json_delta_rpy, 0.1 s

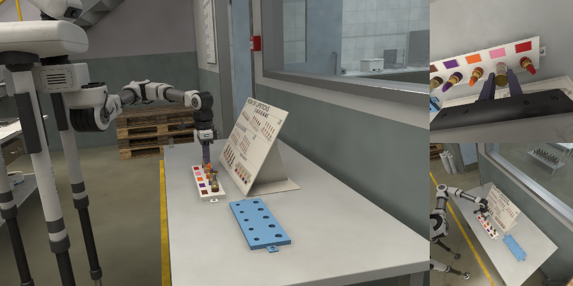R 626 40 69, 0 0 -100, 0 100 0, 25. Base. Camera 479 -1170 459, 14 95 -26, 98 -17 -7

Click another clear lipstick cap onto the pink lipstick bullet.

{"arm": {"position": {"x": 0.0, "y": -0.1, "z": -2.0}, "grip": 0.00}}
